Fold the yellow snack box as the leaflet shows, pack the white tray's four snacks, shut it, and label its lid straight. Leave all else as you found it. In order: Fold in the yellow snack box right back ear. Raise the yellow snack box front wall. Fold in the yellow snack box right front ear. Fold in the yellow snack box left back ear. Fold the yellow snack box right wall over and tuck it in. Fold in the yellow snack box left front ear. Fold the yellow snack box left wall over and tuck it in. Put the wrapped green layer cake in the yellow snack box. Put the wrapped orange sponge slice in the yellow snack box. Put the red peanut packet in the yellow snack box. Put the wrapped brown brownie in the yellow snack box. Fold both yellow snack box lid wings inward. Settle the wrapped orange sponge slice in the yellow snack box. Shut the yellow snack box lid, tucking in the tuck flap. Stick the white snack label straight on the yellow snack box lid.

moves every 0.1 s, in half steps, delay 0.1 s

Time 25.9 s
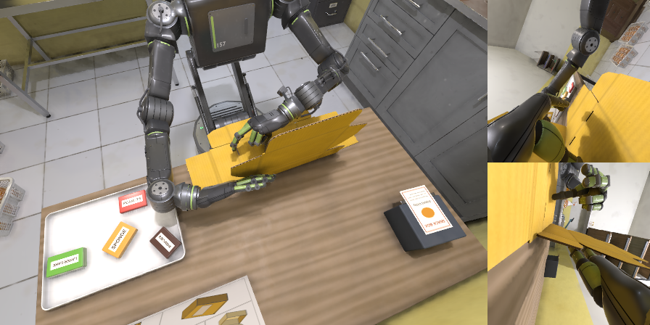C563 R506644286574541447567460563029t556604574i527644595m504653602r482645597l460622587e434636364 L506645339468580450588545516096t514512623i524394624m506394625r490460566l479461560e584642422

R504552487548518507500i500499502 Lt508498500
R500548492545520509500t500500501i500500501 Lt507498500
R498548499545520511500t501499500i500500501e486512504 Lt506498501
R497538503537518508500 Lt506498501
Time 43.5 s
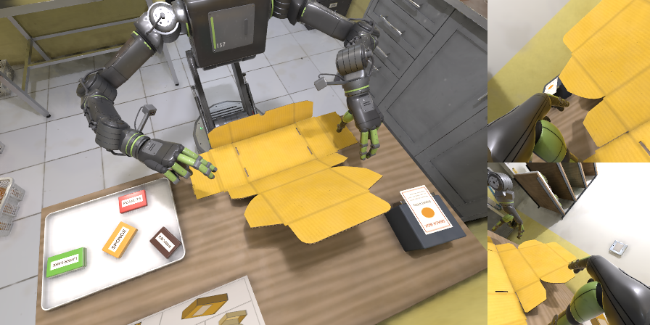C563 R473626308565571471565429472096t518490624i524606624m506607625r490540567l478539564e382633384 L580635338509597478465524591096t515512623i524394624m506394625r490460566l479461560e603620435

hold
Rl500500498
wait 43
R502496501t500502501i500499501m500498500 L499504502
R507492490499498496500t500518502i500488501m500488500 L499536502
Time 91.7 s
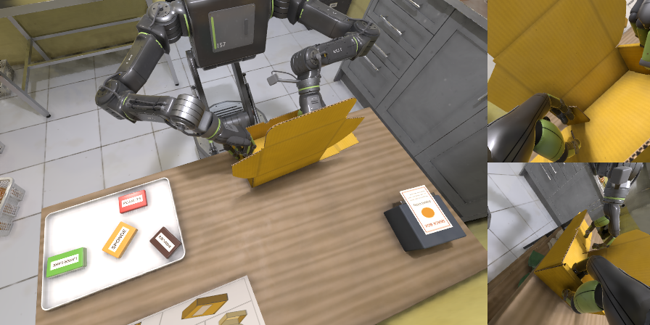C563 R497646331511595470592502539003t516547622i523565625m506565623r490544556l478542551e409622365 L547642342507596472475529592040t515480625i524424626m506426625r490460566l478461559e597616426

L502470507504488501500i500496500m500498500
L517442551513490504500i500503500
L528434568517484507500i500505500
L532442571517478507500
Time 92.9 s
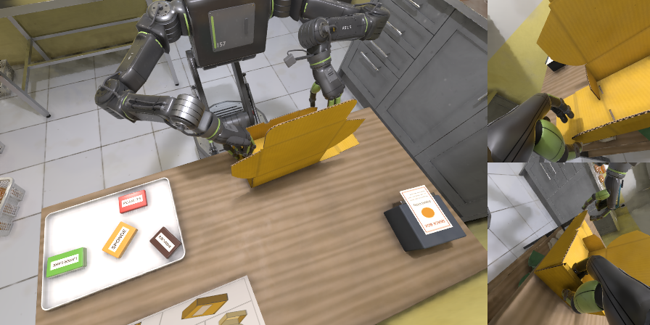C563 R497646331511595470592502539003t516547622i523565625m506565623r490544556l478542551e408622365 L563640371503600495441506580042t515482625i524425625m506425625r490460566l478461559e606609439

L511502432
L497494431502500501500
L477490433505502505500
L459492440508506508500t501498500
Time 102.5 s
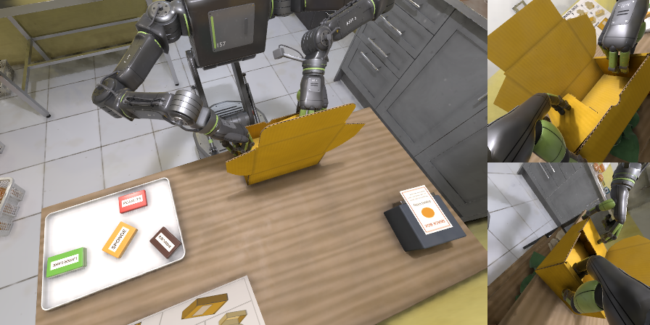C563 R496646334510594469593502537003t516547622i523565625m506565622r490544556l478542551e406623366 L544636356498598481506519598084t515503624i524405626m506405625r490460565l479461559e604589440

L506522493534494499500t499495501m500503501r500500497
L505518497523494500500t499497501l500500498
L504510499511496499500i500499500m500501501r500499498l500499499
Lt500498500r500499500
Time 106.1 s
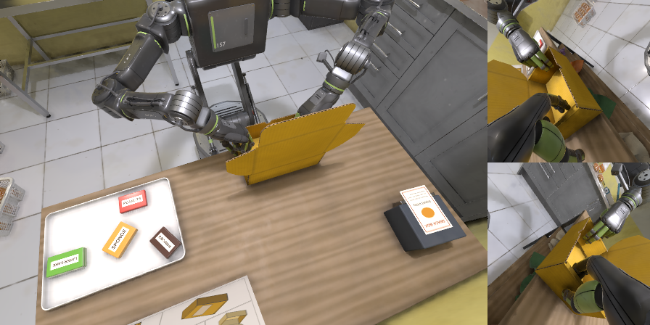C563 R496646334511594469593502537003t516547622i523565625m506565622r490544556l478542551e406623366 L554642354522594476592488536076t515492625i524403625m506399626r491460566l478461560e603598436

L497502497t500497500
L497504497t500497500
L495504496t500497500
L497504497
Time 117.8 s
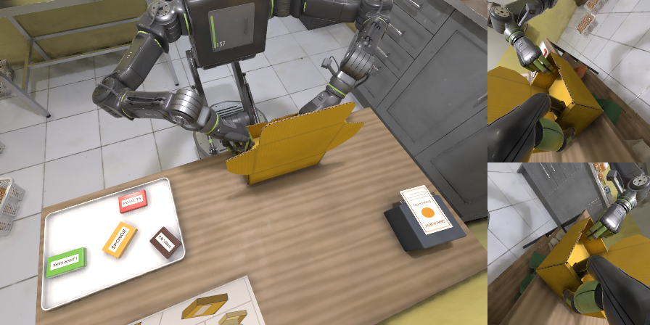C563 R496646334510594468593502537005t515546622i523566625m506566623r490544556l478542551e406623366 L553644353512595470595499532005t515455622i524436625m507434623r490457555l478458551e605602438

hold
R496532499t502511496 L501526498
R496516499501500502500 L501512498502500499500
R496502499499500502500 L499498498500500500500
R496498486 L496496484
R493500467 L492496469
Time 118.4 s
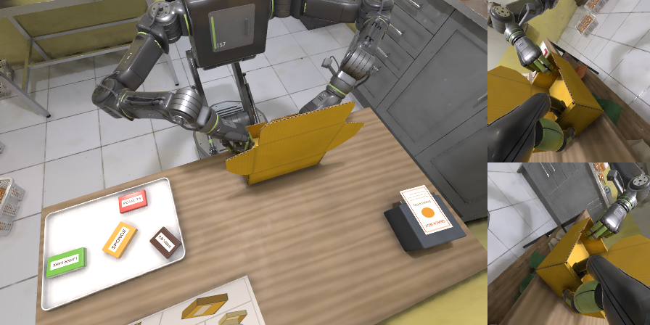C563 R496646334510594468593503537005t516546622i523566625m506566623r490544556l478542551e406623366 L553644352512595470595499533006t515455622i523435625m507434624r490457556l478458551e605602439

R491500443500498500500 L487498449500498500500
R488500424 L485498429
R487500415500496500500 L485498421499498498500e450496436
R488500418 L484498423499498498500e445498437
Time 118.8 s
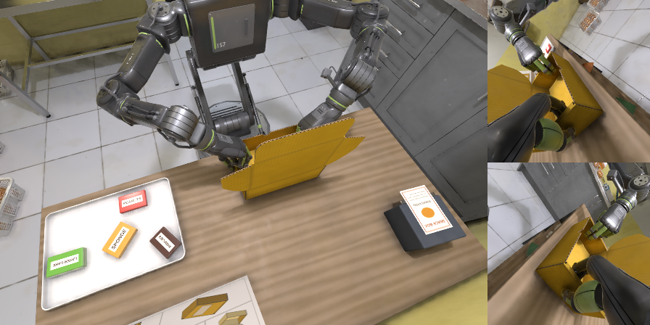C563 R494646320510594469593503538005t516546622i524566625m506566623r490544556l478542551e410622365 L551644339512595470594499534006t515455622i523435625m507434624r490457556l478458551e599603429

R491500437498498499500 L488498440498498499500e454504450
R494500457 L492498462e469502470
R497500481498498501500t500511495 L497498482
hold
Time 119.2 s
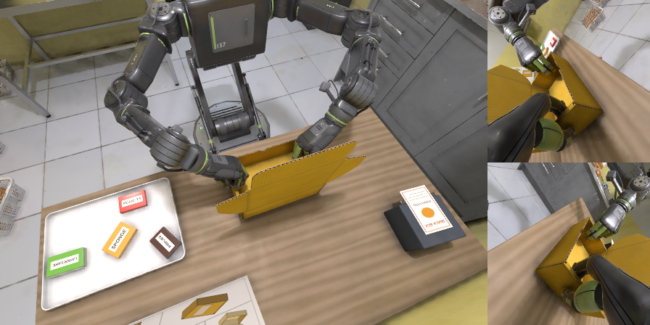C563 R492646307511594469592502539005t516546622i524566625m506566623r490544556l478542551e417620362 L548644328512595470594499535006t515455622i523435625m507434624r490457556l478458551e590602419

hold
hold
R499500502t500505498i499496499m500499500 L499498502t501494498i500504499m500501500
R498500501t500500501i500499500m500499500 L498498499t500501500i500501500m500501500
Rt500498500i500502500m500502500 Lt500502500i500498500m500498500
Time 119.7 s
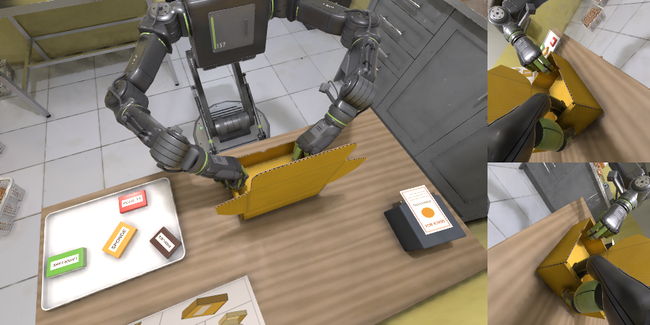C563 R491646307511594468592503540006t516545623i523567625m506566624r490544556l478542551e417620362 L548644327513594470594499535007t516456623i524435625m507434624r490457556l478458551e589602418

R498494501t500496500i500504500m500504500 L498492501t500504500i500496500m500495500
R499454502t500482501i500511500m500512501r500499502l500499501 L499458502t500518501i500488500m500489501r500501502l500501501
R496410501500502500500t499466501i500524499m500523501r500498506l501497503 L503420505500498500500t500531501i500478500m500480501r500500504l501502505
R476404495506514500500t499467501i500521500m500522501r500499504l501498506e501444498 L514410516501492504500i500485500m500485501r500501504l500501503
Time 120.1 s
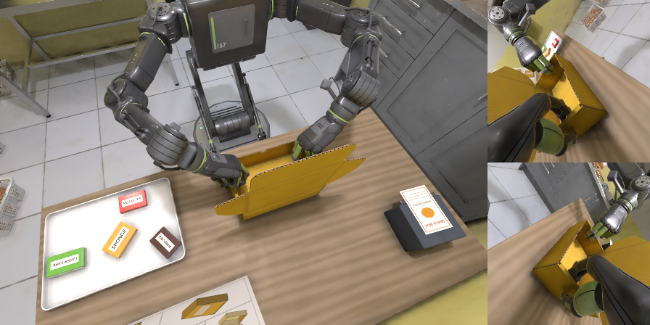C563 R491640306511594468592503540025t516535624i523575625m506575624r490543557l478542551e418618362 L548638327513594470594499535026t515467624i524427625m507426624r490457557l478458552e588601418

R450426486513530499500t499477500i500510500m500512500r500497504l501499504e485454502 L527422528501484513500t500516500i500495500m500494500r500503504l501502505
R424460476517542499500i500499500m501500500r500498504l500500502 L549452547498472520500i500502500m500502500r500503504l500501504
R408486472521550500500t500496500i500497500r500499505l500500502 L566476560499462525500r500501504e572502583
R402496470523554498500 L572488568500458529500t500501500r500499503e572506597
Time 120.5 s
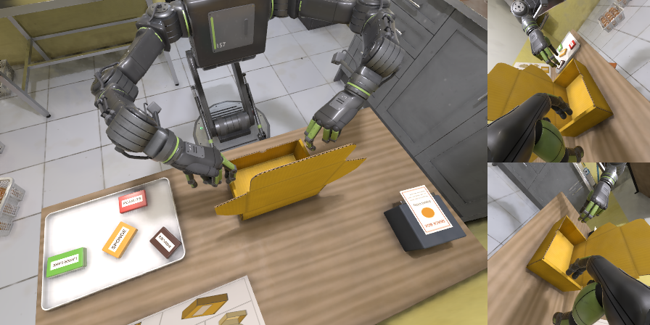C563 R478627303505597476599499516068t515506624i524589625m506590625r490540563l478540556e415609362 L556624334507596471586509549057t515488624i524417625m507417625r490460563l478461558e595595425

R400496470523556498500 L572488570500458529500r500500502l501500501
R401496468523556498500l500500502 L572490570500458529500r500500502l501500501
R401496468521556498500 L570488568498458529500
R398496465515556498500 L572490568500458529500
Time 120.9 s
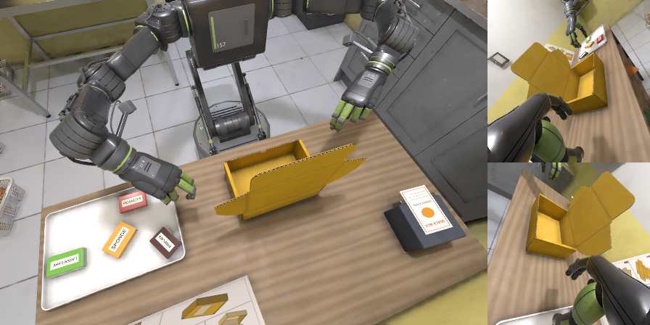C563 R456627296500600494596498473068t515505624i524588625m507588625r490540566l478540558e405608365 L571622349494596471563526574057t515489624i524417625m507417625r490460565l479461559e609597447

R396498462510558501500 L565490564501462527500e524514592
R399498461504558501500l501499501 L539494540499476516500e511506555
R399498459500558500500 L513498514e503498519
R398498457500558500500 L499500502e500498500
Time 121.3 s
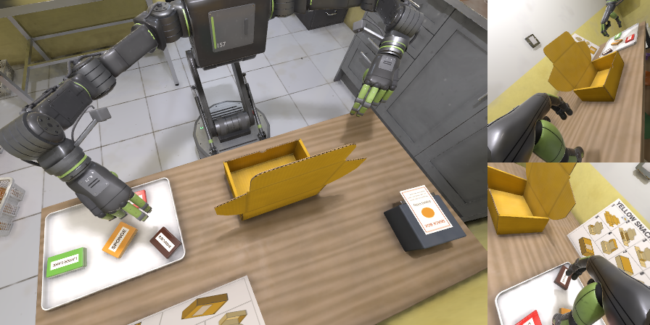C563 R433626288500600501576501435068t515505624i524588625m507588625r490540566l479539560e399606368 L582620359486594468539535585057t515489624i524417625m507417625r490460566l479461559e615600466

R396500456500558500500
R397498459498558501500
R406496463498554501500
R442496477499534502500
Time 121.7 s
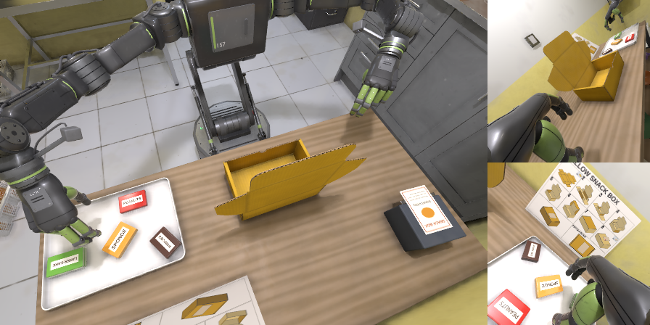C563 R408627278501600501536501407068t515505624i524588625m507588625r490540566l479539560e396603370 L582620359486594469540534585057t515489624i524417625m507417625r490460566l479461559e615600466

hold
hold
hold
hold
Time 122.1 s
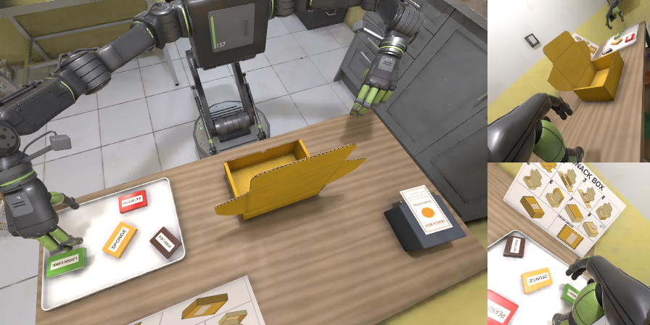C563 R406627277500600501531501405068t515505624i524588625m507588625r490540566l479539560e397602369 L582620359486594469540534585057t515489624i524417625m507417625r490460566l479461559e615600466

hold
R501496504
R500494506
R498494506
hold
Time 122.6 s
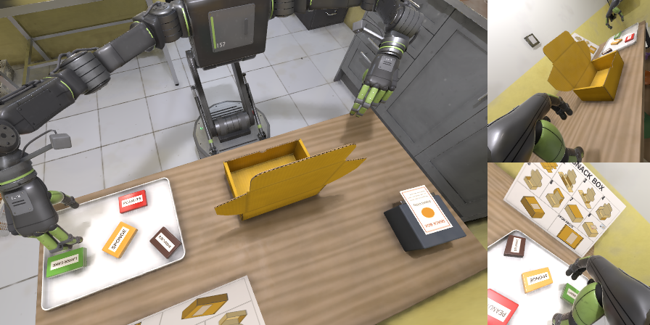C563 R406626277500600501531501405068t515505624i524588625m507588625r490540566l479539560e397602370 L582620359486594469540534585057t515489624i524417625m507417625r490460566l479461559e615600466

hold
hold
B502497500
B507487500
B514473500
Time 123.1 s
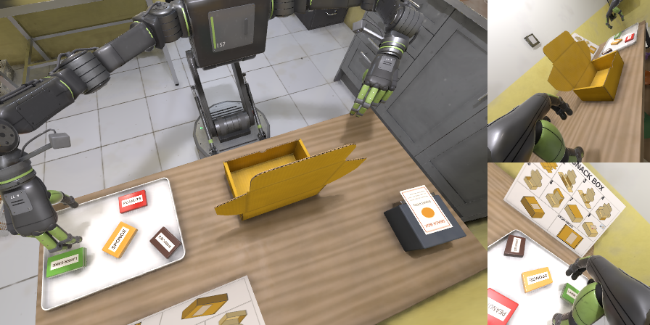C563 R405626277500600501531501405068t515505624i524588625m507588625r490540566l479539560e396602369 L582620359486594469540534585057t515489624i524417625m507417625r490460566l479461559e615600466

B520462499
B522457499
B521460499
B515470500
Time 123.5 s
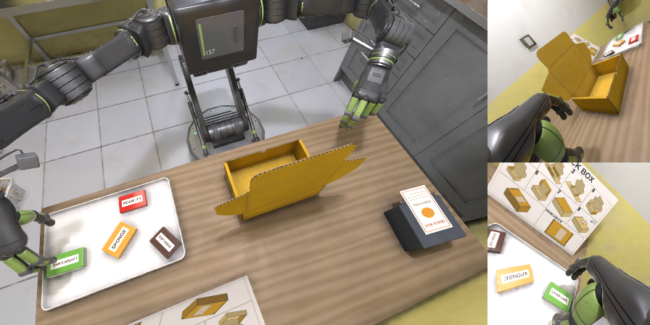C563 R393627265500600501531501405068t515505624i524588625m507588625r490540566l479539560e385602357 L570620346486594469540534585057t515489624i524417625m507417625r490460566l479461559e603600453

R507488510 L507496510499500502500 B508485500
L511496513
hold
hold
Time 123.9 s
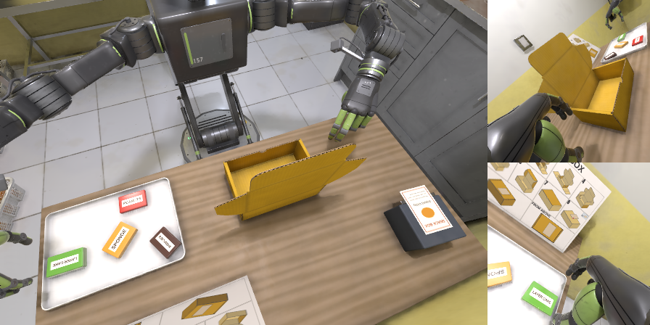C563 R387626258500600501531501405068t515505624i524588625m507588625r490540566l479539560e378603351 L564620339486594469540534585057t515489624i524417625m507417625r490460566l479461559e597600447

hold
hold
hold
hold
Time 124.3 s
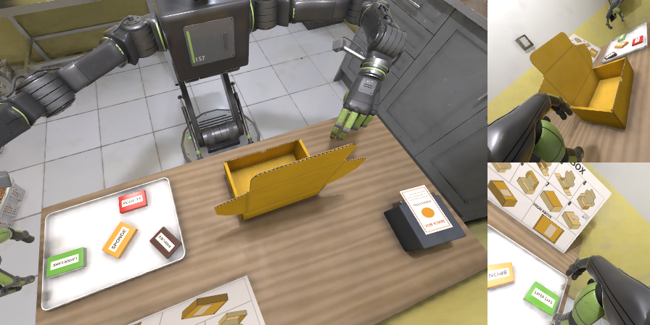C563 R388627258500600501531501405068t515505624i524588625m507588625r490540566l479539560e379602351 L565620339486594469540534585057t515489624i524417625m507417625r490460566l479461559e597600446

hold
hold
R504532501
R509566498498502499500
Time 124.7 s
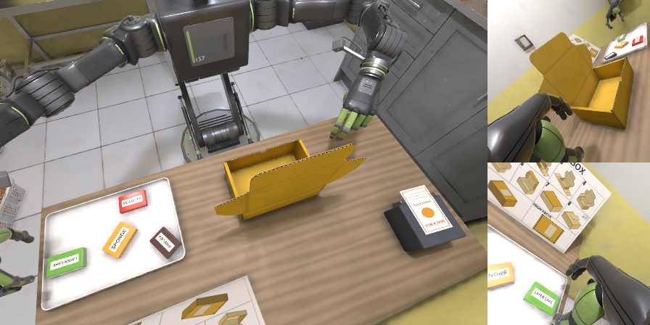C563 R388627258500600501531501405068t515505624i524588625m507588625r490540566l479539560e378604351 L565620339486594469540534585057t515489624i524417625m507417625r490460566l479461559e597600446

R509580498
R508574500498502499500
R506558502
R504542501
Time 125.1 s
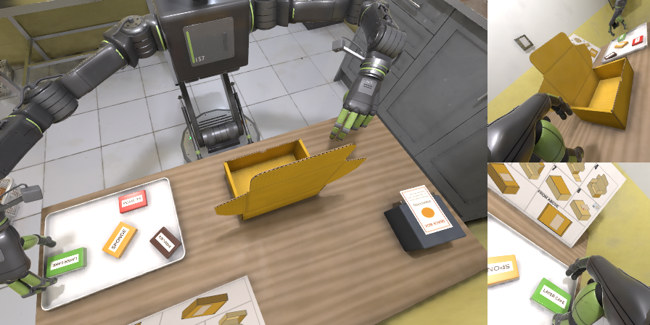C563 R389643257500600500530500405068t515505624i524588625m507588625r490540566l479539560e374612353 L565620339486594469540534585057t515489624i524417625m507417625r490460566l479461559e597600446

R501536502
R499534502
R499518502
hold
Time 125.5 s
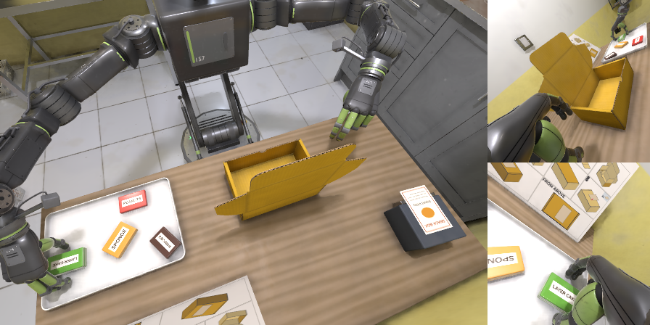C563 R390652257500600500530500405068t515505624i524588625m507588625r490540566l479539560e373616354 L565620339486594469540534585057t515489624i524417625m507417625r490460566l479461559e597600446

R501498502
hold
Rt500506500i500493500m500494500
Rt500512500i500487500m500488500
Rt500512500i500487500m500488500
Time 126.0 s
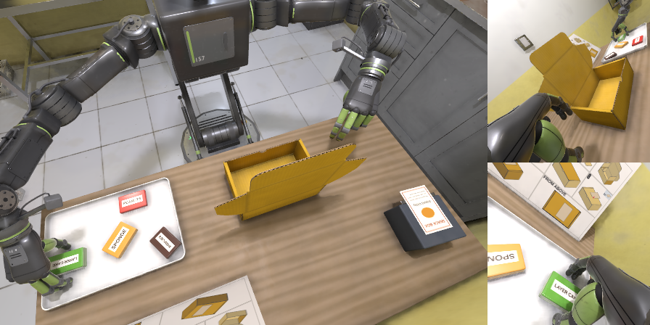C563 R390653257500600500530500405066t515506624i524587625m507587625r490540566l479539560e373617354 L565620339486594469540534585057t515489624i524417625m507417625r490460566l479461559e597600446

Rt500511500i500488500m500488500
Rt500509500i500495500m500495500
R499496502t500501500i500499500m499500500
Rt501507499i500498499m499498499r500500498l500501498
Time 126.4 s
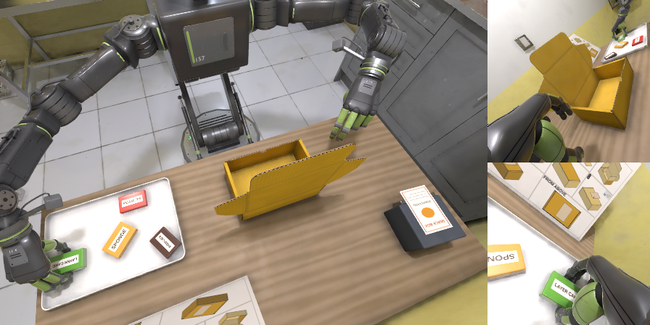C563 R390653257500600500530500405044t515516625i524575626m507575626r490540566l479539560e373617354 L565620339486594469540534585057t515489624i524417625m507417625r490460566l479461559e597600446

Rt501513498i499495499m499495498r500500497l500500497
Rt501514498i499494499m500494498l501500497
Rt501515497i499491499m500492498r500500497l501500497
Rr500500497
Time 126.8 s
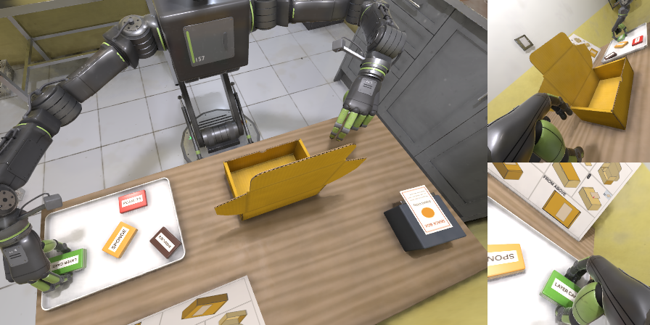C563 R390653257500600500530500405044t515517624i523575625m506575625r490540563l479539557e373616354 L565620339486594469540534585057t515489624i524417625m507417625r490460566l479461559e597600446

Rl500500498
Rr500500497l500500498
hold
Rr500500497l500501498
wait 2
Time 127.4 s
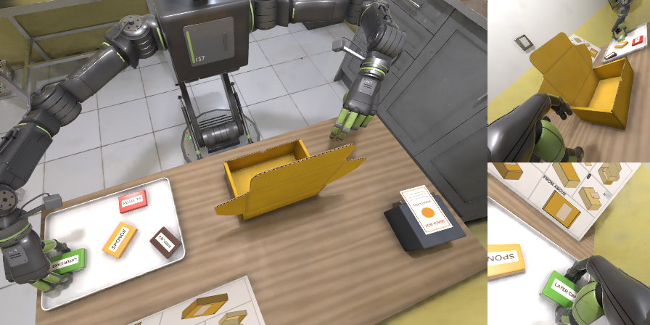C563 R390653257500600500530500405043t515516624i523574625m506575625r491540558l479540553e373616354 L565620339486594469540534585057t515489624i524417625m507417625r490460566l479461559e597600446

R520462512r499501499l500501499
R542432522
R565438535e487482509
R585466545t500515498r500501499l500501499e488490507
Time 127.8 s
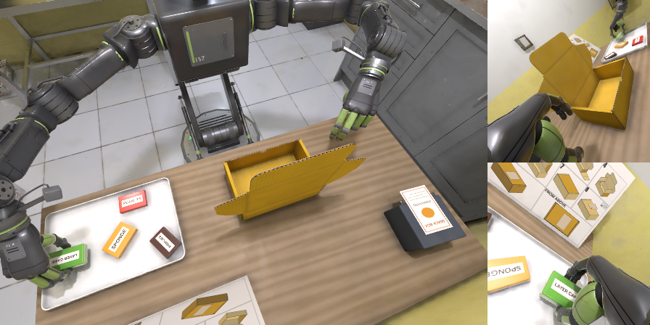C563 R396644260500600499530499405043t515516624i523574625m506575625r490541557l478541552e372615354 L564620339486594469540534585057t515489624i524417625m507417625r490460566l479461559e597600446

R594478549e492498506
R596480550e503498497
R593478547r500502499e510498493
R595478548e518494486
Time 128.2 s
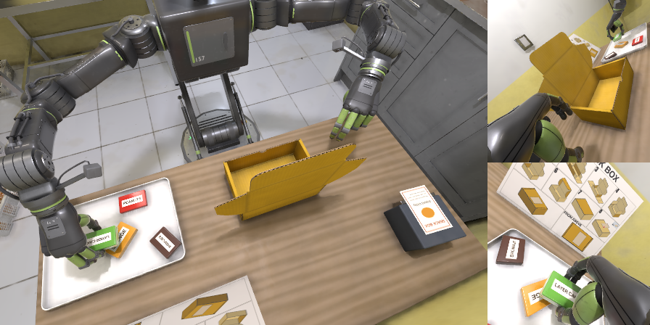C563 R416639270500600499530499405043t514516624i523574625m506575625r490542556l478542551e370613356 L565620339486594469540534585057t515489624i524417625m507417625r490460566l479461559e597600446

R594478549502498501500
R592476549
R595478548501498498500
R593478547
